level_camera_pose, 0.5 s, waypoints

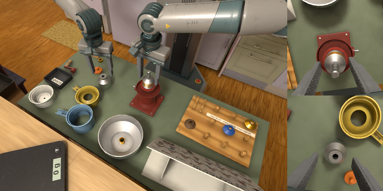R -184 624 577, 0 100 0, -99 0 17, 76. L 29 553 480, 0 100 0, -87 0 49, 63. Base. Camera 716, 1 82 58, 100 -2 0
R454656394500600500401500517076 L507638370500600500413500549063 B500500500

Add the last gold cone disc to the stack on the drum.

L521620366
